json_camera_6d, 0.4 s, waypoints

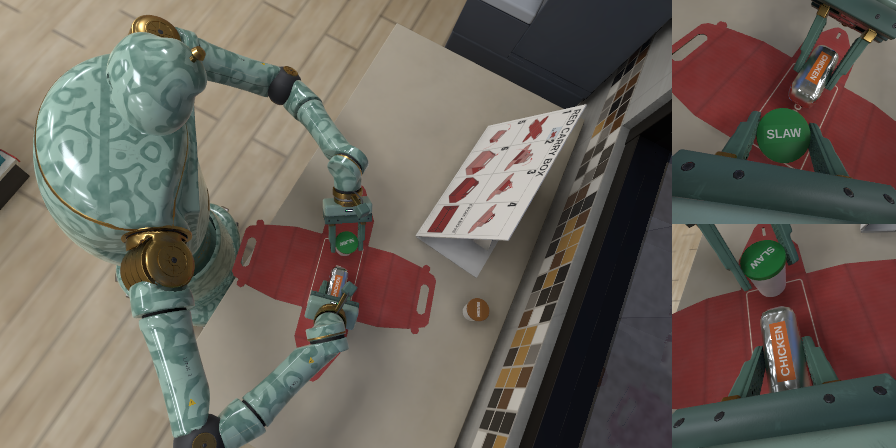R -1 157 1144, 8 -35 93, 96 26 2, 45. L 26 53 1165, -1 89 45, -99 6 -14, 57. Base. Camera 1180, 11 -32 -94
{"right": {"position": [-0.001, 0.157, 1.144], "rotation": [0.254, -0.898, -0.359, 0.964, 0.264, 0.021], "gripper": 0.045}, "left": {"position": [0.026, 0.053, 1.165], "rotation": [0.149, 0.449, -0.881, -0.989, 0.063, -0.136], "gripper": 0.057}, "base": [0.000, 0.000, 0.000]}

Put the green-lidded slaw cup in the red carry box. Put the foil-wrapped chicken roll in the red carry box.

{"right": {"position": [-0.005, 0.154, 1.155], "rotation": [0.250, -0.899, -0.359, 0.965, 0.260, 0.021], "gripper": 0.044}, "left": {"position": [0.023, 0.059, 1.173], "rotation": [0.148, 0.448, -0.882, -0.989, 0.063, -0.134], "gripper": 0.055}, "base": [0.000, 0.000, 0.000]}
